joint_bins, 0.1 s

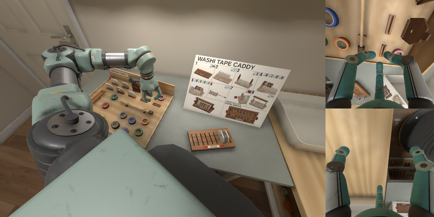R joints 84 94 -84 124 -125 108 85, 303 -469 151, 0 0 -100, 0 100 0, 142, tips 0 -82 147, 71 41 147, -71 41 147. L joints 65 77 -73 117 -131 99 69, 395 412 90, 8 -1 -100, 51 86 3, 23, tips 0 19 147, 17 -10 146, -17 -10 146. Torso joints 365. Base. Head 42 52. Camera 80 50 593, 46 41 -78, 66 -75 0

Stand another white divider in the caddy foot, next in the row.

128 128 128 128 128 128 128 255 128 128 128 128 128 128 128 128 128 125 135 129 119 133 123 124 40 128 128 128 128 128 128 128 128 128 128 128 128 128 128 128
